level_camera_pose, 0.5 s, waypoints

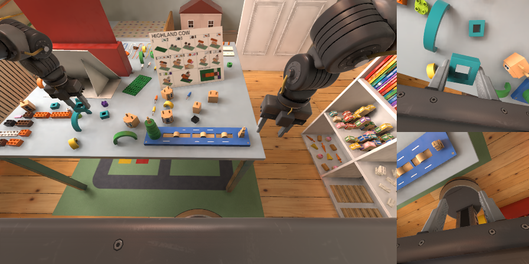R 229 389 279, 0 100 0, 96 0 -26, 58. L -524 479 476, 0 100 1, 99 0 14, 45. Base. Head 0 55. Camera 622, 0 82 57, 100 0 0
R557597320500600500596500474058 L369620369500600501599500514045 B500500500 E500500

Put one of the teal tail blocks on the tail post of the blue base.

L369620369500600501599500514036 B500500347
